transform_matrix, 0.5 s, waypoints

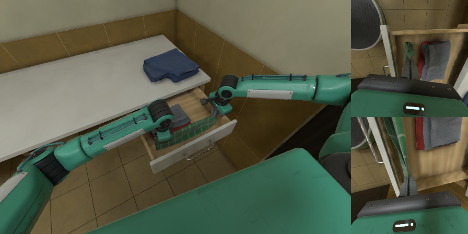R 518 -374 831, 15 2 -99, 98 15 15, 3. L 480 -95 832, 15 -1 -99, 99 -6 15, 2. Base. Head -20 52. Camera 126 -28 1431, 58 -21 -79, -34 -94 0
right matrix: -0.147 0.977 0.151 0.518 0.989 0.146 0.021 -0.374 -0.001 0.152 -0.988 0.831; gripper: 0.003
left matrix: 0.056 0.986 0.155 0.480 0.998 -0.056 -0.008 -0.095 0.001 0.155 -0.988 0.832; gripper: 0.002
base: 0.000 0.000 0.000
head: -0.350 0.901

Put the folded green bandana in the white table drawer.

right matrix: -0.151 0.987 0.054 0.516 0.988 0.151 0.008 -0.376 0.000 0.055 -0.998 0.766; gripper: 0.004
left matrix: -0.001 0.998 0.059 0.478 1.000 0.001 0.000 -0.097 0.000 0.059 -0.998 0.768; gripper: 0.004
head: -0.349 0.901
